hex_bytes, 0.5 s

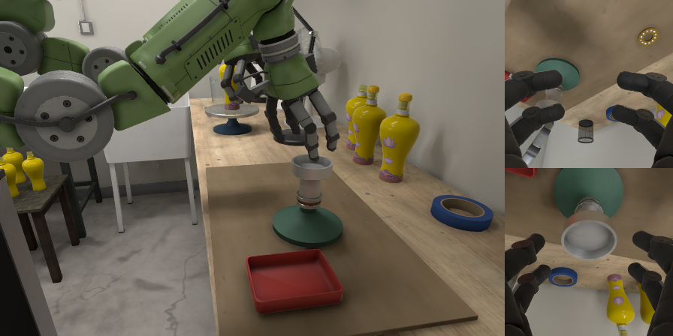R 91 175 540, 30 94 15, -46 0 89, 85, tips 18 -51 147, 18 51 147, -18 51 147, -18 -51 147. L 8 146 745, 28 94 -20, 59 0 81, 47, tips 18 32 131, 18 -31 130, -18 -32 130, -18 32 130. Base. Camera 1274, 0 39 92, 100 0 0

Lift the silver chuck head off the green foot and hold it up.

7EC81D92E80180980468180086A80180079A80080079A800800866800800800800800800800A01800800800800800800800800800800800800800800800
